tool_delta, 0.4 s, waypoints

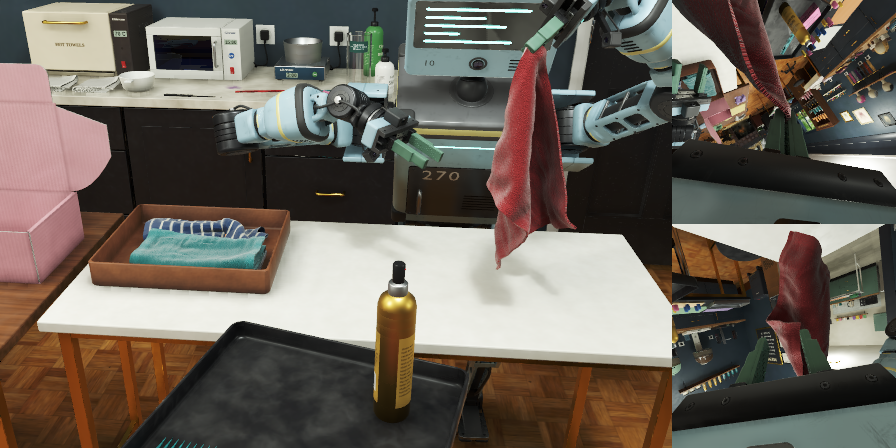R 177 415 1173, 72 32 -62, 65 1 76, 42. L 321 197 1097, -71 47 -53, 10 -68 -73, 3. Base. Camera 1477, 0 43 90, 100 -1 0

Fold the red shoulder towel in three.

R496508513510499503500 L506506501494507496501 B500500500
